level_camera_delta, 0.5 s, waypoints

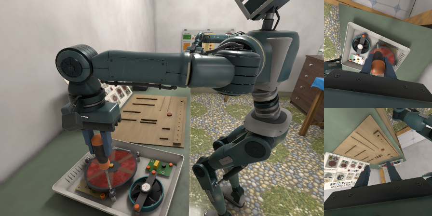R 176 254 1090, -41 70 -59, 83 1 -56, 46. L -153 277 308, 0 100 0, -99 0 16, 29. Base. Camera 1275, 0 47 88, 100 1 0

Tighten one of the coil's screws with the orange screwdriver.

R500499500500500500500 L502499500500367500487
